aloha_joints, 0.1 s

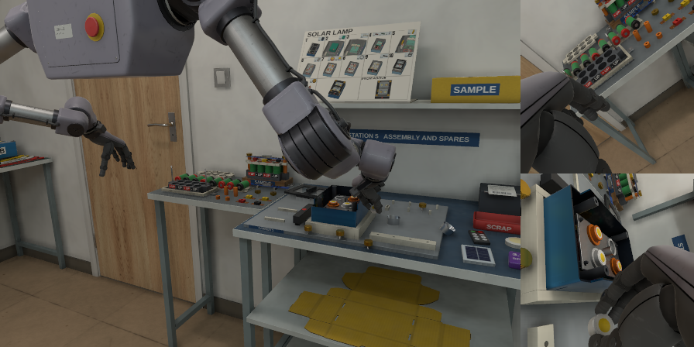R joints -19 40 104 51 -31 -56, 436 -436 106, 44 -25 -86, 66 74 12, 18, tips 14 29 124, 22 61 125, 5 62 125, -12 43 55, -28 40 51. L joints -53 51 136 0 -46 51, 274 360 178, 0 0 -100, -100 0 0, 96, tips 15 12 123, 26 -105 124, 5 -106 125, -16 -106 122, -40 -102 103. Torso joints 569. Base. Camera -596 -663 451, 85 47 -23, 48 -88 -3
[-0.918, 0.897, 2.369, 0.007, -0.804, 0.891, 1.00, 0.015, 0.012, 0.123, 0.026, -0.105, 0.124, 0.005, -0.106, 0.125, -0.016, -0.106, 0.122, -0.040, -0.102, 0.103, -0.334, 0.691, 1.818, 0.890, -0.544, -0.974, 0.19, 0.014, 0.029, 0.124, 0.022, 0.061, 0.125, 0.005, 0.062, 0.125, -0.012, 0.043, 0.055, -0.028, 0.040, 0.051, 0.569, 0.000, 0.000, 0.000]

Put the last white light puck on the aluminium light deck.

[-0.918, 0.899, 2.368, 0.007, -0.802, 0.894, 1.00, 0.015, 0.012, 0.123, 0.026, -0.105, 0.124, 0.005, -0.106, 0.125, -0.016, -0.106, 0.122, -0.040, -0.102, 0.103, -0.259, 0.574, 1.867, 0.573, -0.711, -0.642, 0.03, 0.016, 0.040, 0.121, 0.021, 0.055, 0.123, 0.005, 0.058, 0.123, -0.012, 0.042, 0.056, -0.027, 0.040, 0.051, 0.569, 0.000, 0.000, 0.000]
